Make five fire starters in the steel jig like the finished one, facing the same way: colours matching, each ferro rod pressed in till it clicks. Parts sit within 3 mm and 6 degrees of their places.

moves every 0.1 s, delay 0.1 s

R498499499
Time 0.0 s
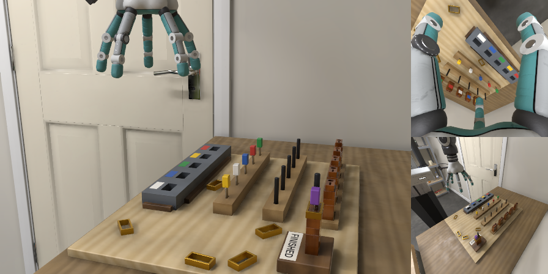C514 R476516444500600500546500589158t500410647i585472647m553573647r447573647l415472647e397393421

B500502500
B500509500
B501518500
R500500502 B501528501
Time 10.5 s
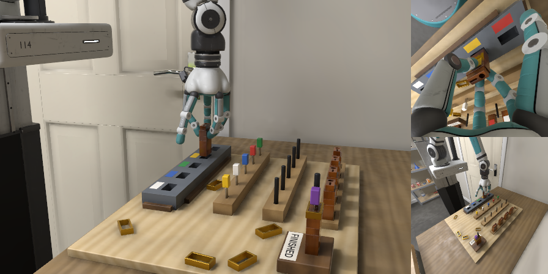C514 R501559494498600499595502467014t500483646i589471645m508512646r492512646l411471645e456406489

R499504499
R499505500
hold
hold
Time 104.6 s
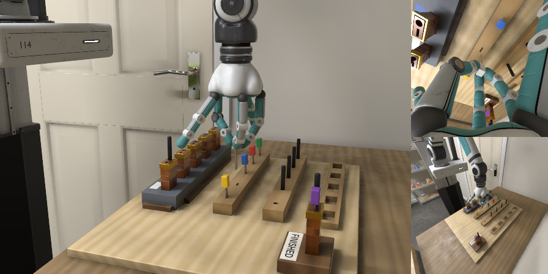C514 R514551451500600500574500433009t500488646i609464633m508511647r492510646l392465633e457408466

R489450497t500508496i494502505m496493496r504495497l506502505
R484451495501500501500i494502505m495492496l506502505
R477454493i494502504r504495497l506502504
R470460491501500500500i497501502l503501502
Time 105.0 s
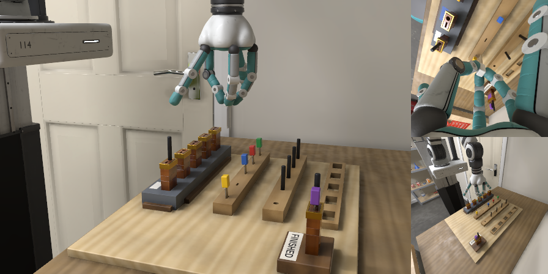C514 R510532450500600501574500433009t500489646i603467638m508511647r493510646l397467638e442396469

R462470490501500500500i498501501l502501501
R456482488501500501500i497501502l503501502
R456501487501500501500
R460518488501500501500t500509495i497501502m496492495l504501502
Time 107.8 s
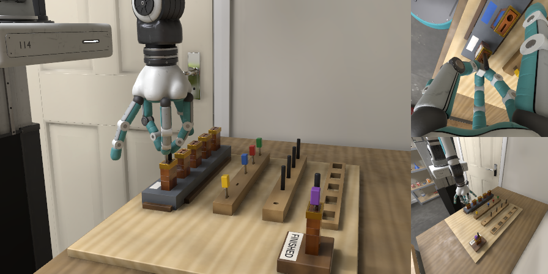C514 R482554442501600504573502432008t500489646i596469643m508510647r493510646l411471645e442398459

R498502500
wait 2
R499500500t500506497m496493496r503497498
Rt500502499m499498499r501499500
Rt500499500m500501500r500501500
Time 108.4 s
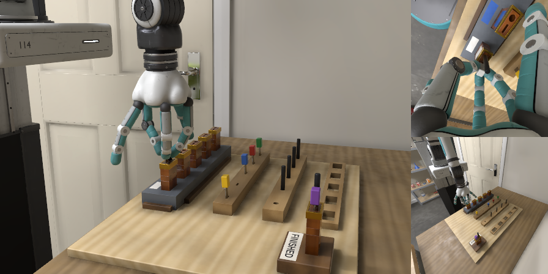C514 R481555442501600504573502432008t500489646i596469643m508511647r493510646l411471645e444400458

hold
Rt500499500m500501500r499501500
R498498500m501501500r499501500
R498489500t500497500i501500499m502502500r498503500l498499499
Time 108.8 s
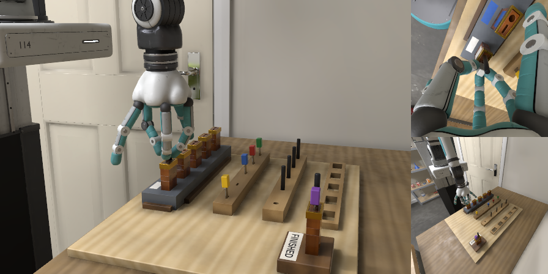C514 R481555442501600504573502432011t500487647i596469643m509512647r492511647l411471645e444400458

R500479499t500493500i506498496m504505499r496505500l491497495
R505470499500499500500t500491500i510497493m504506499r495507500l487496492
R512468500500498500500i511496492l487496492
R529481501500496500500i510497492l486495490
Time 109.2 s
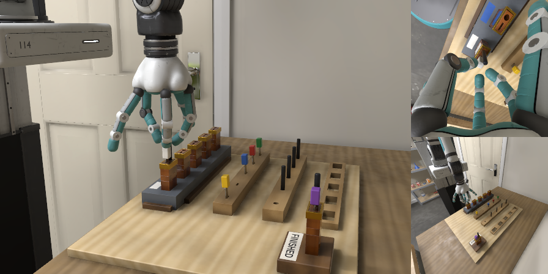C514 R482548442501600504574502433022t500481647i600468639m512516646r489515646l404469641e438395461

R544498501499493500500i508497493l489496493
R552507501499490500500i506498495l494498496
R553507502499488500500l495498496
R552506502499487500500
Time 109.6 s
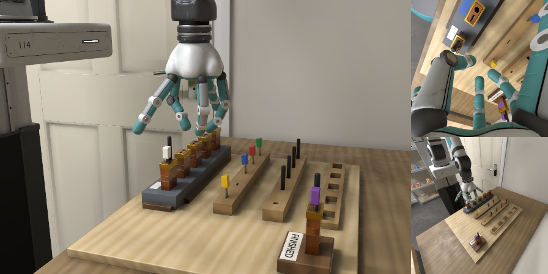C514 R496544443500600503579501438029t500477647i610464632m514519646r487518647l391464632e444398463

R550507502499487499500
R550510501499488499500
R548513501499489499500
R542516501499491499500
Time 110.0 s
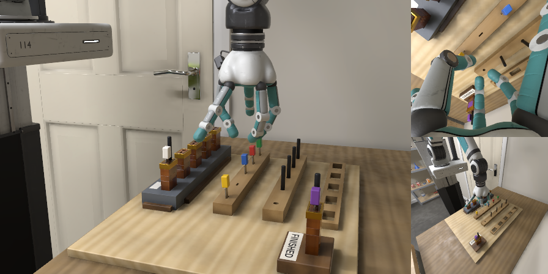C514 R522548444499600501590501456030t500477647i613463629m514519646r487518647l387463629e457409463

R532519501499493499500
R519519500500495499500
R508517500500497499500
R502510500
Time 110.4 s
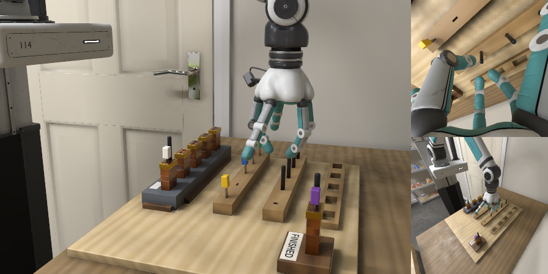C514 R536556444499600500594501467030t500477647i613463630m514519646r487518647l387463629e467421462

R499503500
hold
hold
R499508499t500502500m499499500r501499500
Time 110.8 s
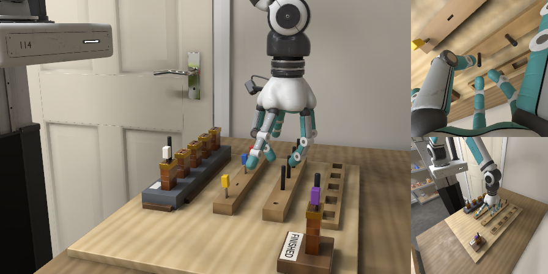C514 R537559444500600500595500467030t500477647i612463630m514519646r487518647l387463629e469423462

R499517500t500505500m497496500r503496500
R499517500t500505500
R499510500t500505500m497496500r503496500
R498504500t500505500m497496500r503496500
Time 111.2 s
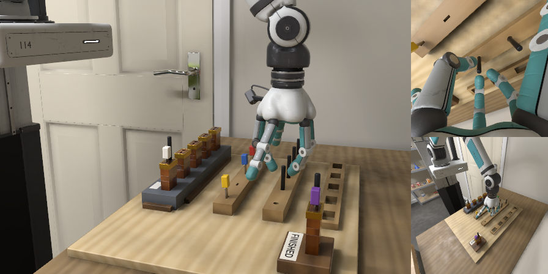C514 R537564444500600500595500467025t500480647i612463630m512517647r488517647l387463629e471426462

R498501500t500505500m497496500r503496500
Rt500505500m497496500r503495500
R499499499t500505500m497496500r503495500
Rt500505500m497496500r503495500
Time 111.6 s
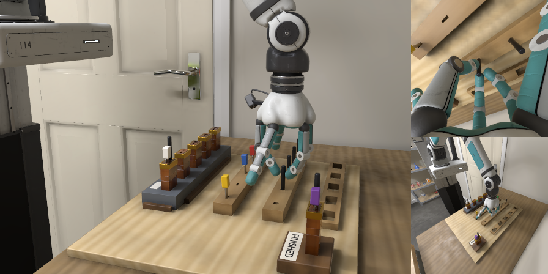C514 R537566444500600500595500467012t500487647i612463630m509512647r492511647l387463629e471427462

Rt500505500m497496500r504495500
Rt500500499m496495500r501499499
R498497500t500506497m497496497r504495496
R498490500t500516490i498501502m492490491r509488490l503501502
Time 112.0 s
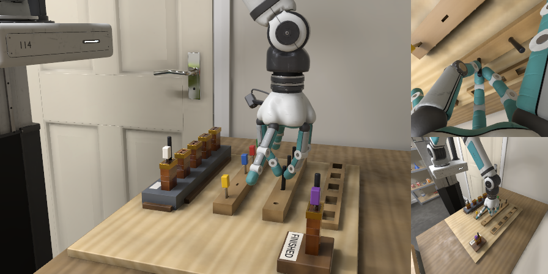C514 R537565444500600500595500467005t500490648i612463630m507509648r493509648l387463629e471427462

R499479500t500524484i495502505m489485486r513483486l506502505
R496466501t500519487i493502506m491487490r511485489l506502505
R491458503t500518488i493502506l506502505
R480459507i494502505l506502505
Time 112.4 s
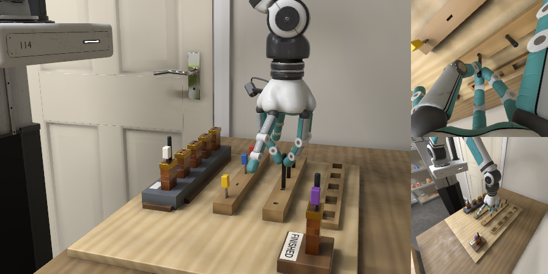C514 R537558444500600500595500467002t500492646i608465633m506508646r494508647l392465633e468421463

R469465511t500519487i494502505m490486489r511484488l506502505
R460474515l506502504
R455484517t500521485m489485488r512482486l506502504
R452492518500499501500t500523483m488483486r513480484l506502504
